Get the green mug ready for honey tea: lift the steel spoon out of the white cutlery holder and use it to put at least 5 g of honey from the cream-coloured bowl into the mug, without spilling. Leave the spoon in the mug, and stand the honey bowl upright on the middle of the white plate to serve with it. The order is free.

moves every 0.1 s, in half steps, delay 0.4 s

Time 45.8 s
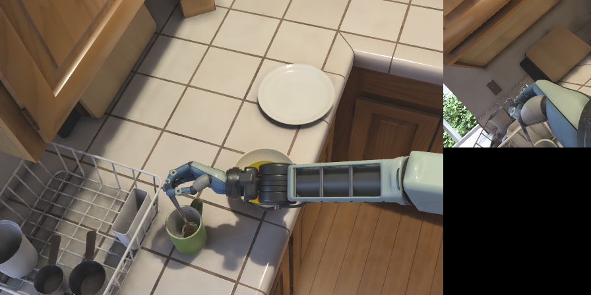C557 R447730376416505446446490583000t517540601i518550603m507547599r490562602l477563592e587688345

hold
hold
hold
hold
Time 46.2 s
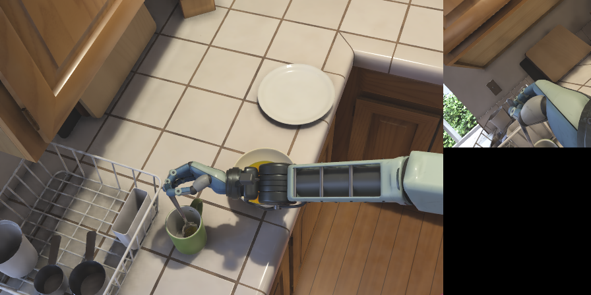C557 R447730376416505446446490583000t517540601i518550603m507547599r490562602l477563592e587688345

hold
hold
hold
hold
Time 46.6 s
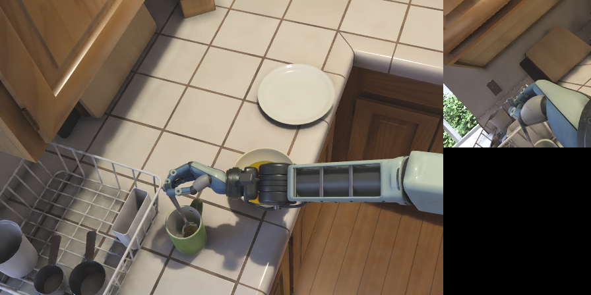C557 R447730376416505446446490583000t517540601i518550603m507547599r490562602l477563592e587688345

hold
hold
R499494502498500499500
R496490507493500496500
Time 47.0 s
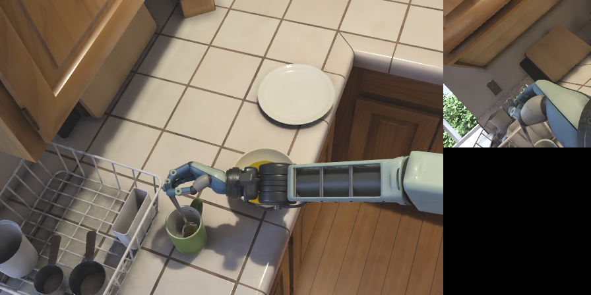C557 R447730376416505446446490583000t517540601i518550603m507547599r490562602l477563592e587688345

R490486517486498493500
R484480525481498488500
R477478531474498486500
R476478535471498485500
